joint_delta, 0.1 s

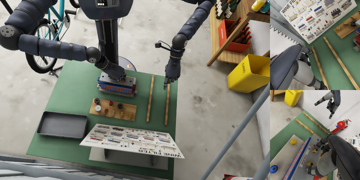R joints 84 36 -106 115 65 -39 18, 431 -7 947, 0 0 -100, 34 94 0, 36, tips 15 12 125, 15 81 125, 6 45 63, -10 42 56, -22 42 51. L joints 56 70 -73 119 51 -51 37, 490 262 953, 0 0 -100, -94 35 0, 71, tips 15 12 123, 16 -103 125, 6 -44 74, -10 -40 66, -21 -39 59. Torso joints 764. Camera 892 -66 1751, -41 16 -90, 21 97 8

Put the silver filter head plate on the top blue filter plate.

R498499500499497500502485t502526496i503474495m500500500r500500500l500500500 L500500500500500500500499t500500500i500498499m500500500r500500499l500499499
